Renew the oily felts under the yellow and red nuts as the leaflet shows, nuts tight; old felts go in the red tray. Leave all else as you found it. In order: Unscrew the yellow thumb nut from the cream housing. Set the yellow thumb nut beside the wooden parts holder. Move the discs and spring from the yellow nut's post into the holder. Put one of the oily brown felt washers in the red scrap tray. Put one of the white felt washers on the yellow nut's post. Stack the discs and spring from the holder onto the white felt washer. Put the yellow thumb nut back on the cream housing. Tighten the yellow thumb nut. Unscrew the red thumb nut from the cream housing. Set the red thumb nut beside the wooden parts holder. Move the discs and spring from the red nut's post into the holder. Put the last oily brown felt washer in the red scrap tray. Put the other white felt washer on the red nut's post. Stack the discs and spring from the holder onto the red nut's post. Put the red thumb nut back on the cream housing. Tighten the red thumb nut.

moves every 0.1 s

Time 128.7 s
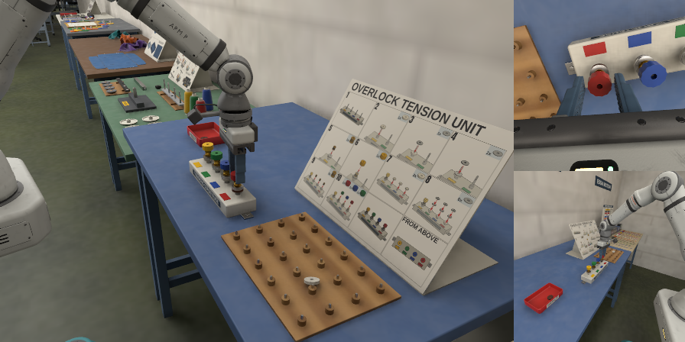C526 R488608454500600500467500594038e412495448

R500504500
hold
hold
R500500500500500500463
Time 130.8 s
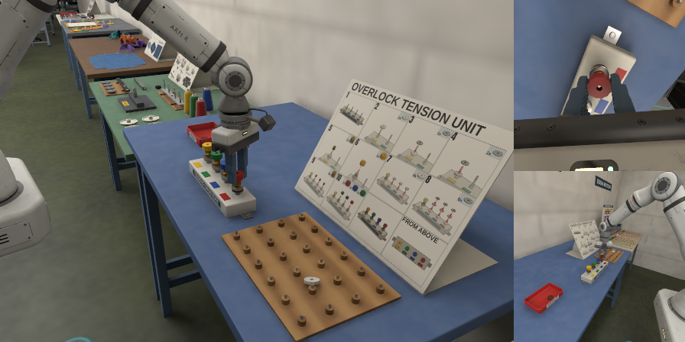C526 R488609454500600500452500412028e413495448

R500500500500445501500
R500500500501445501500
R500500500501445500500
R500500500501445500500
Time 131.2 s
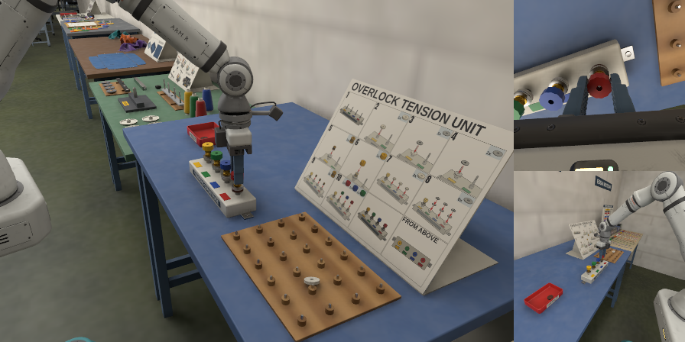C526 R488609454500600500522500402028e413495448

R500500500501445500500
R500500500501445500500
R500500500501445501500
R500500500501445501500
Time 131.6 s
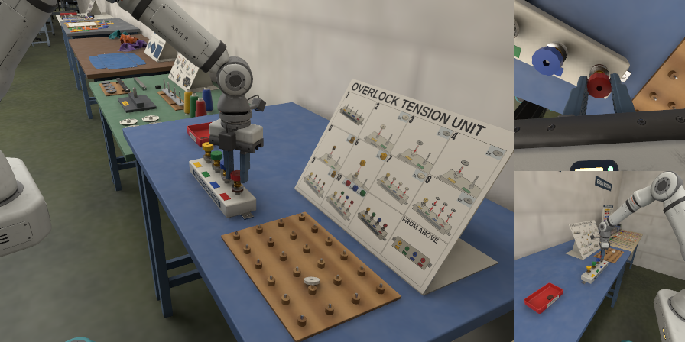C526 R488609454500600499591499459028e413495448

R500500500501446501500
R500500500501446501500
R500500500501445501500
R500500500501445501500
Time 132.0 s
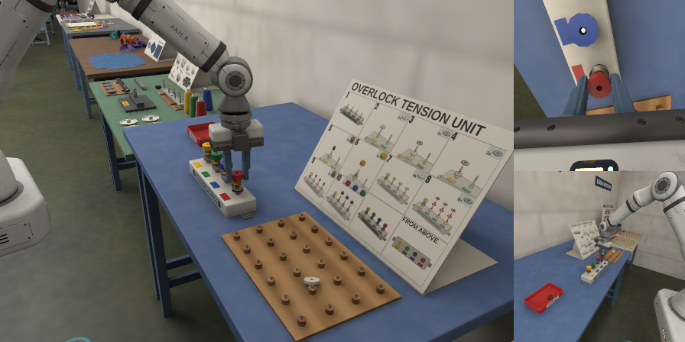C526 R488609454500600500592500539028e413495448

R500500500500445501500
R500500500500445500500
R500500500500445500500
R500500500500448500500
